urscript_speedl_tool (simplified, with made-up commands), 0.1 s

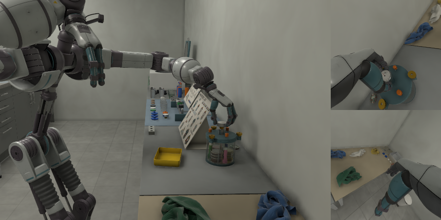R -230 119 903, 0 100 1, 51 1 -86, 119, tips 21 -14 152, 30 130 154, 6 130 155. L 290 406 1410, 0 100 0, -88 0 47, 44, tips 23 -27 153, 34 -91 155, 9 -92 155. Base. Camera 1417, 0 24 97, 100 -1 0

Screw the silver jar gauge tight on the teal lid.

right: speedl(in_tool([0.000, 0.000, 0.000, 0.00, 0.00, 0.00]), a=5)
right: rq_move(0)
right: set_thumb([0.000, 0.000, 0.000])
right: set_index([0.000, 0.000, 0.000])
right: set_middle([0.000, 0.000, 0.000])
left: speedl(in_tool([0.004, -0.005, 0.007, 0.01, 0.01, -1.77]), a=5)
left: rq_move(159)
left: set_thumb([-0.008, 0.012, 0.002])
left: set_index([0.011, -0.012, 0.001])
left: set_middle([0.001, -0.012, -0.009])
set_base([0.000, 0.000, 0.00])
